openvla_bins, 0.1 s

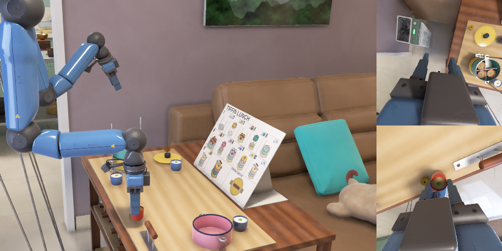R -167 256 1359, -3 95 31, 13 31 -94, 40. L -324 -184 1939, 28 77 58, 41 45 -79, 51. Base. Camera 1539, 3 -95 -31

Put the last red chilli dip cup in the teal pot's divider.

127 118 138 128 128 128 86 128 128 128 128 128 128 138 128 128 128
